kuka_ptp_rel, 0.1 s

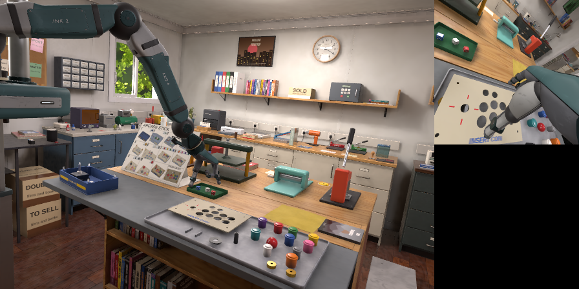R joints -54 68 84 -9 0, 429 527 136, 0 0 -100, 59 80 0, 71, tips 15 -12 123, 15 105 124, 6 43 74. Torso joints 860. Base. Camera 850 -404 452, -38 91 -16, 91 40 9

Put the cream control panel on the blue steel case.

PTP_REL {A1 0.15, A2 1.84, A3 -1.67, A4 -0.20, A5 0.06}
GRIP(50.5)
SET_thumb({thumb_x 0.0, thumb_y 2.5, thumb_z -0.2})
SET_index({index_x 0.0, index_y -1.4, index_z -2.6})
